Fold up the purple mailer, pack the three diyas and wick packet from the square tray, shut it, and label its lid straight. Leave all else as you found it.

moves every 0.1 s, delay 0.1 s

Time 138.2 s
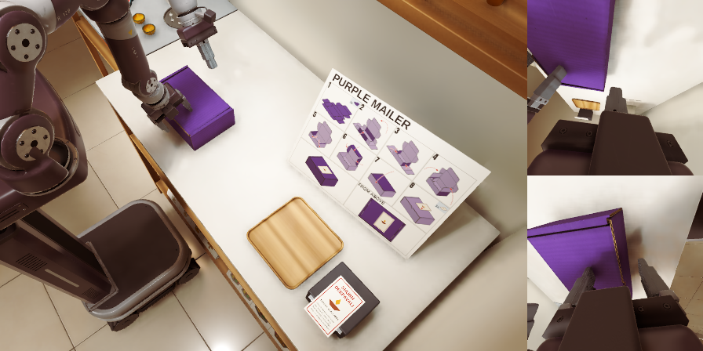C560 R433712420515595527427529438077e419588395 L455697454530588463577500564000e395596451

R496469498505499498490 L453494524512507508500
R494472496508498496485 L452495523513507508500
R495478496510498494500 L452495524513507508500
R497482497511498493494 L453496524513507509500
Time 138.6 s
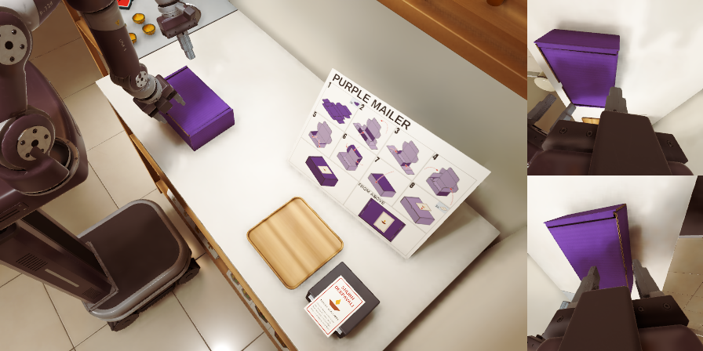C560 R431700419519591537430539440062e416579389 L436694464518596477583497555000e388586452

R497485497511498493500 L453496525513507509500
R497485497510498494494 L454496524513507509500
R496485497510498494500 L453495524513507509500
R496486497510498494500 L456495523512507509500
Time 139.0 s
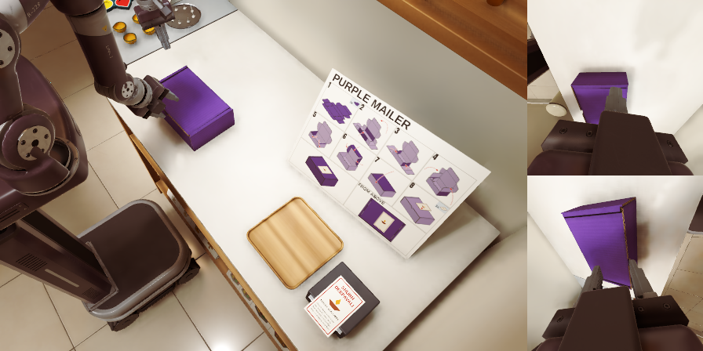C560 R430694418525582550436553445050e413577386 L417693474506600493589498546000e381578452

R497491498507499496500 L471497515508504506500
L488499505504502503500
hold
R501500499
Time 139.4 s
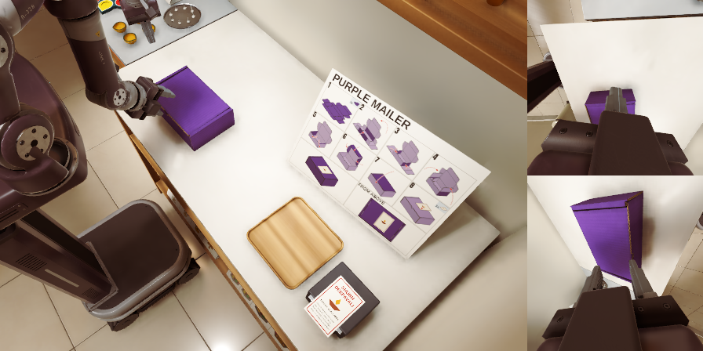C560 R429692417528578556438559448050e413578385 L410692478500600500591500542000e379576453

B499499500
B494493500
B485482500
B476470500
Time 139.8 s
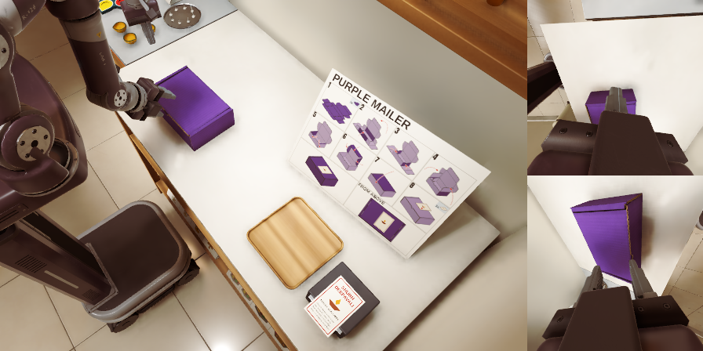C560 R429692414528579555438559447050e413578381 L409693475500600499591500542000e379576448

B469462500
B465458500
B467460500
L500500502 B473468500
